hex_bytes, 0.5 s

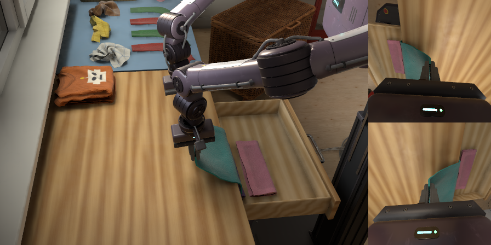R 24 836 1049, 14 98 -12, 98 -12 14, 3. L 53 830 831, 11 99 12, -98 12 -14, 3. Base. Camera 1717, 2 65 76, 100 -3 0

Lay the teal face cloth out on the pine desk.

8246618EE8858077F0FFF81D9AB8F8777808816FDD800800800
